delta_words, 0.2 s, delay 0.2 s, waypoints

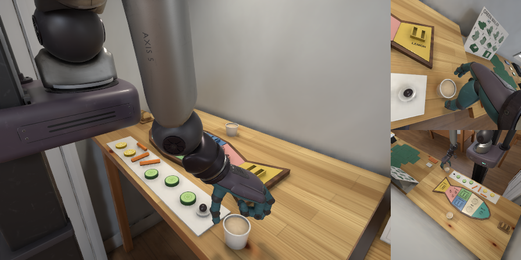R 80 335 327, 0 100 0, 98 0 18, 76, tips 15 1 124, 24 92 125, 7 92 126, -10 40 66, -22 39 60. Base. Camera 413, -1 40 91, 100 2 0

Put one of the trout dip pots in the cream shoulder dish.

R left 1 away 2 tipaway 0 open 1t500500500i500500500m500500500r500501500l500500499 B499500500
